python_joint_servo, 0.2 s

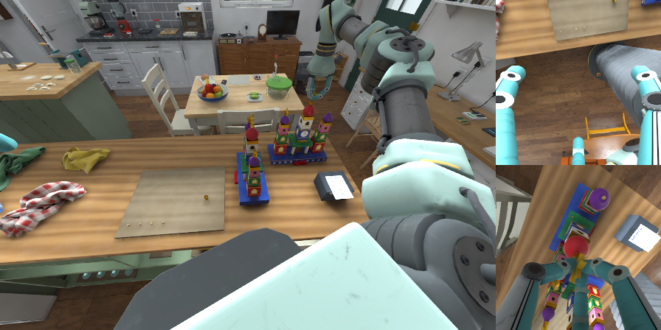R joints 109 48 -110 39 -122 120 -29, 559 -555 344, -2 -5 -100, -92 38 0, 2, tips 0 -10 145, 5 7 145, -4 7 144. L joints 136 49 -94 104 -109 144 -85, 369 260 532, 0 0 -100, 0 -100 0, 142, tips 0 82 147, 71 -41 147, -71 -41 147. Torso joints 500. Base. Head -26 49. Camera 94 -33 672, 58 -28 -76, -44 -90 0
right.servo_j([1.905, 0.831, -1.912, 0.680, -2.128, 2.101, -0.511])
right.gripper.move(0.002)
right.move_thumb(0.000, -0.010, 0.145)
right.move_index(0.005, 0.007, 0.145)
right.move_middle(-0.004, 0.007, 0.144)
left.servo_j([2.374, 0.850, -1.643, 1.817, -1.896, 2.513, -1.489])
left.gripper.move(0.142)
left.move_thumb(0.000, 0.082, 0.147)
left.move_index(0.071, -0.041, 0.147)
left.move_middle(-0.071, -0.041, 0.147)
torso.move(0.500)
base.move(0.000, 0.000, 0.000)
head.move(-0.452, 0.862)

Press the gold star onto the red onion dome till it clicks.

right.servo_j([1.874, 0.832, -1.902, 0.673, -2.117, 2.078, -0.502])
right.gripper.move(0.055)
right.move_thumb(0.000, 0.028, 0.112)
right.move_index(-0.033, -0.019, 0.093)
right.move_middle(0.034, -0.020, 0.094)
left.servo_j([2.371, 0.843, -1.645, 1.808, -1.898, 2.512, -1.491])
head.move(-0.450, 0.862)
